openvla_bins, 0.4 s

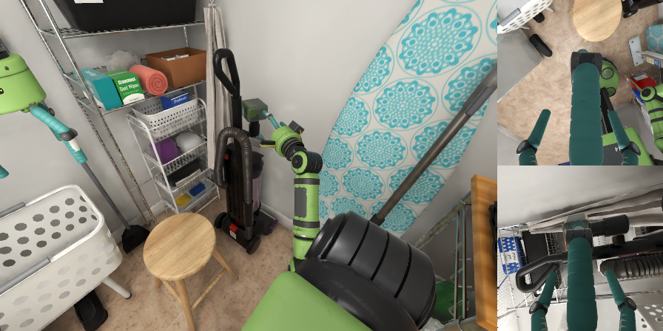R 71 -144 694, -37 -60 71, 35 62 70, 89. L -322 -13 327, 0 76 64, 64 -50 59, 102. Camera 1224, 0 -77 -64

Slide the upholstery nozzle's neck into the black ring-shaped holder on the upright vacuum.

done
